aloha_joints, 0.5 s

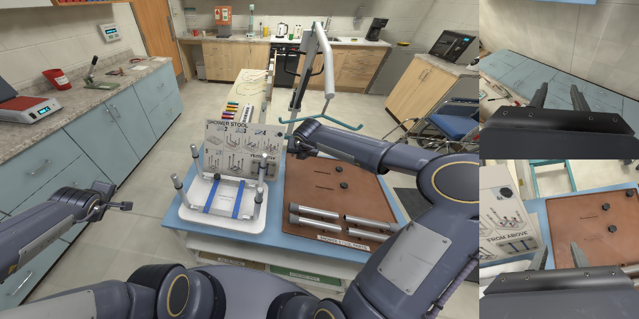R joints 2 36 29 87 114 -58 57, 604 -151 235, 49 -14 -86, -14 -99 8, 45. L joints 7 -21 -37 130 115 -22 -89, 271 518 220, 45 45 -77, -88 7 -47, 45. Torso joints 512. Base. Camera 52 15 727, 69 12 -71, 18 -98 0
[0.121, -0.372, -0.644, 2.275, 2.013, -0.376, -1.552, 0.41, 0.042, 0.625, 0.507, 1.522, 1.994, -1.009, 0.994, 0.41, 0.512, 0.000, 0.000, 0.000]

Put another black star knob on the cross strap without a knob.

[0.125, -0.368, -0.644, 2.276, 2.009, -0.371, -1.547, 0.41, 0.279, 0.596, 0.444, 1.625, 1.888, -0.779, 1.017, 0.41, 0.512, 0.000, 0.000, 0.000]
